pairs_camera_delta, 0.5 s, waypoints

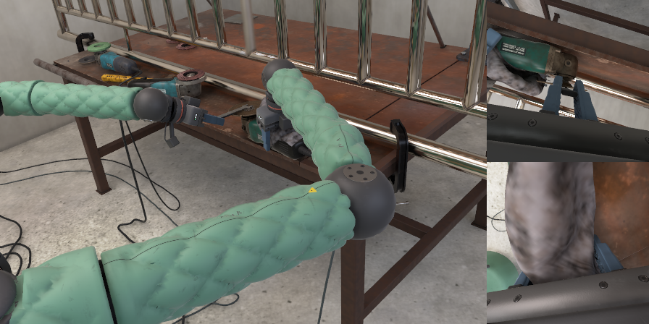R 96 -57 1322, 4 71 71, 89 -35 30, 64. L -73 -116 1370, 77 13 63, -58 -26 77, 18. Camera 678, -11 -85 -51

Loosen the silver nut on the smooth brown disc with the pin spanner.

R: position x=+0 y=-2 z=-2 rotation rx=+0.2 ry=+0.5 rz=+0.1 grip=-10 | L: position x=+13 y=+5 z=-14 rotation rx=-2.2 ry=-8.7 rz=-3.6 grip=-18
